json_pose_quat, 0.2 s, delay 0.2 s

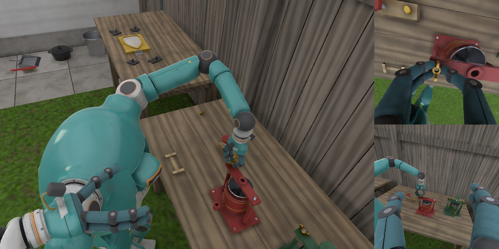R 186 -253 1336, 77 63 -10, 64 -74 21, 126, tips 0 -75 146, 12 74 147, -12 74 147. L 465 154 966, -2 1 -100, 61 -79 -2, 12, tips 0 17 146, 12 -11 146, -12 -14 146. Base. Camera 321 -510 1794, -6 72 -70, 99 13 5
{"right": {"position": [0.186, -0.253, 1.336], "rotation": [0.159, -0.668, -0.321, -0.653], "gripper": 0.126, "thumb": [0.000, -0.075, 0.146], "index": [0.012, 0.074, 0.147], "middle": [-0.012, 0.074, 0.147]}, "left": {"position": [0.465, 0.154, 0.966], "rotation": [0.009, -0.947, -0.322, 0.008], "gripper": 0.012, "thumb": [0.000, 0.017, 0.146], "index": [0.012, -0.011, 0.146], "middle": [-0.012, -0.014, 0.146]}, "base": [0.000, 0.000, 0.000]}

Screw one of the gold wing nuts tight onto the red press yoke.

{"right": {"position": [0.186, -0.252, 1.336]}, "left": {"position": [0.456, 0.157, 0.972], "rotation": [0.000, -0.947, -0.322, 0.003], "gripper": 0.042, "thumb": [0.000, 0.032, 0.145], "index": [0.012, -0.027, 0.146], "middle": [-0.012, -0.027, 0.146]}}
